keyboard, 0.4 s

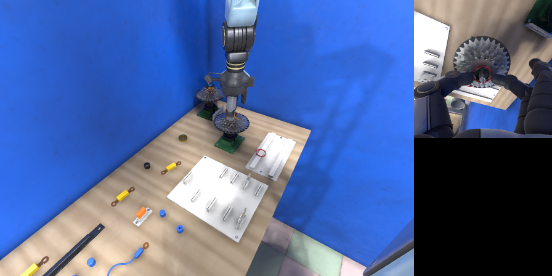R 91 453 657, 2 100 3, 24 -3 97, 32, tips 0 -30 158, 30 100 174, 0 25 160, -30 100 173. Camera 597, -1 66 75, 100 1 0

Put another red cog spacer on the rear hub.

> d1 f2 x15
